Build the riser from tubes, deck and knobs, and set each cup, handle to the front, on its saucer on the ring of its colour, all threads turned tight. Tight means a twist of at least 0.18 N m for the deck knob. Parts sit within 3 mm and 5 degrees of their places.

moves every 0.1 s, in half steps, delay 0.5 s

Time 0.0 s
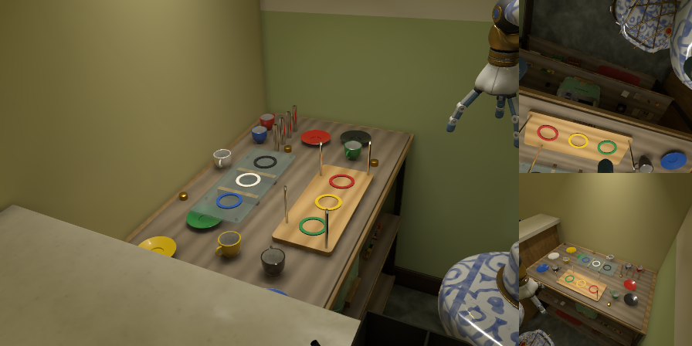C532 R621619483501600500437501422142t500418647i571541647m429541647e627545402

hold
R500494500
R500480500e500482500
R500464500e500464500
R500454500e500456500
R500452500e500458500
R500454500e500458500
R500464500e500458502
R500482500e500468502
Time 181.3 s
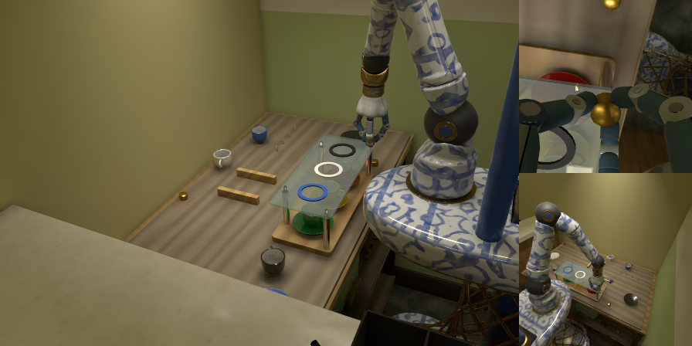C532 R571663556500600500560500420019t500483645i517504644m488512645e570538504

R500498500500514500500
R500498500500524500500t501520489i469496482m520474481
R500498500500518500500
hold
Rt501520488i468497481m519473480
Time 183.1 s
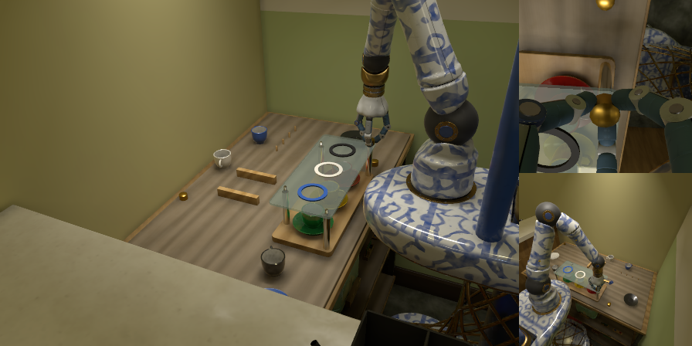C532 R572663556500600500561500420019t500483645i516506644m485510645e571538505

Rt500491500i506505500m492504500
Rt500491501i508507501m491504501
Ri507508501m492502501
R500496500t500497501i503504501
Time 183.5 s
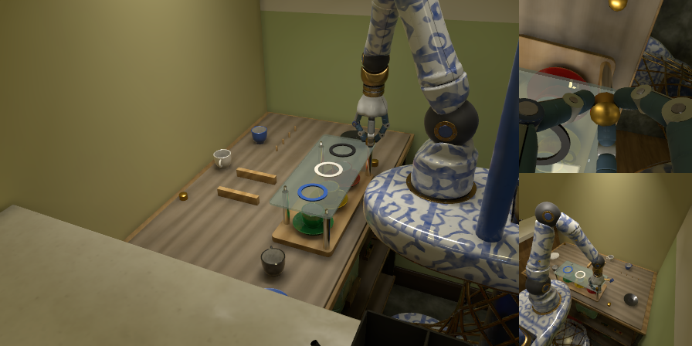C532 R571663556500600500573500431024t500480645i519507645m484511646e571537505

R500480500
R502462502500496500500
R506452512500478500500
R512454526500458500500
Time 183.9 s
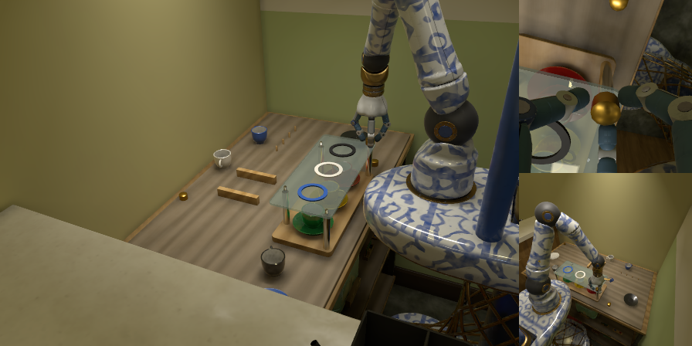C532 R571663556500600500573500432039t500472645i524512645m477515646e572537505

R518480540500446500500
R522508550500440500500
R524528552500436500500
R522540548500434500500
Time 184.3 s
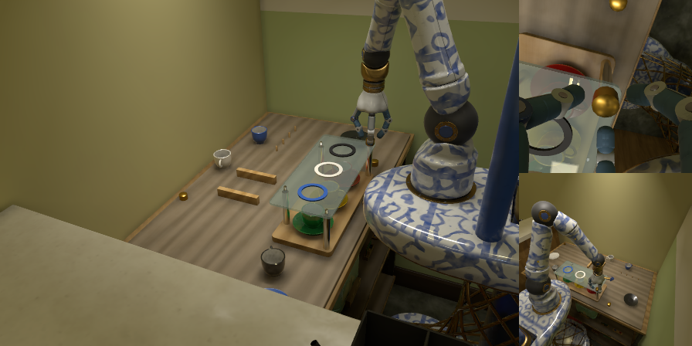C532 R572657557500600500575500434044t500470646i526515646m474515646e576535501

R520548544502434500500
R518554538502434500500
R516558532502434500500
R512560526500434500500
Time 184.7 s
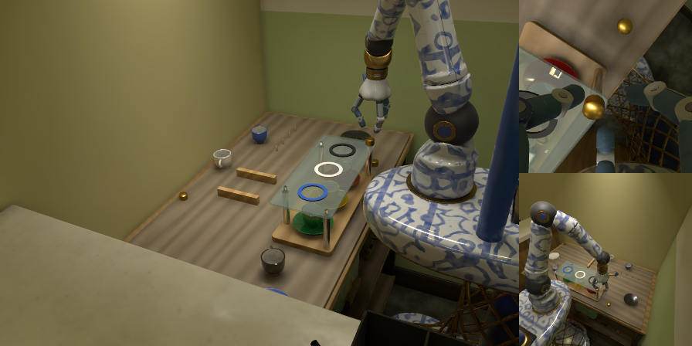C532 R576655566500600500595500470044t500470646i526515646m474515646e575537508

R508564516500438500500
R504566510502446502500
R504558504502468502500
R502546502
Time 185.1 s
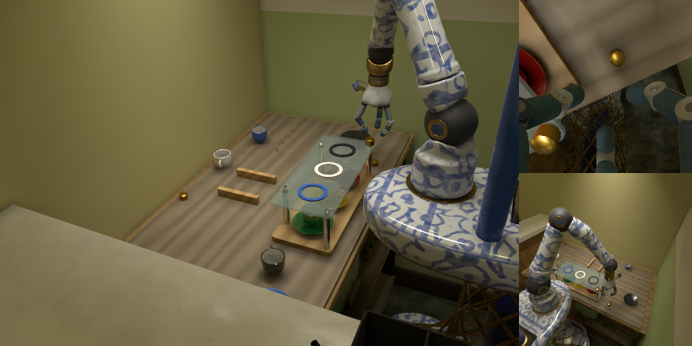C532 R580666575500600500598500520044t500470646i526515646m474515646e574544522

R500526500
hold
hold
hold
